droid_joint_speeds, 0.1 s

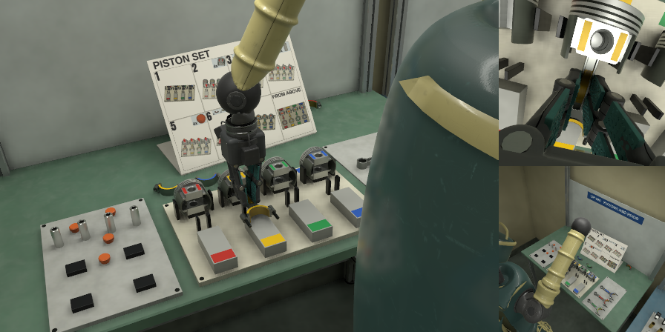R joints 131 3 22 113 -42 -28 63, 643 -58 63, -3 0 -100, -20 -98 0, 15. Torso joints 741. Base. Camera -108 410 675, 72 -46 -52, -56 -82 -5

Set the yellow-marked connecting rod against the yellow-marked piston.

[-0.01, -0.01, -0.03, 0.02, -0.02, 0.05, 0.01, 0.73, 0.000, 0.000, 0.000, 0.00]
